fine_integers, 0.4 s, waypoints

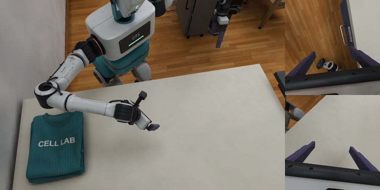R 463 -216 991, -1 42 -91, 100 1 0, 128. L 347 476 904, 19 -12 -97, 75 -63 22, 128. Base. Camera 715 -446 1871, -35 29 -89, 67 74 -2
46347,-21590,99055,-19660,-19880,-4347,12784,34660,47637,90415,26646,12484,1782,12800,0,0,0

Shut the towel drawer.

46346,-21579,99048,-19670,-19888,-4350,12784,34471,47779,91149,26823,12436,1702,12800,0,-3,-1
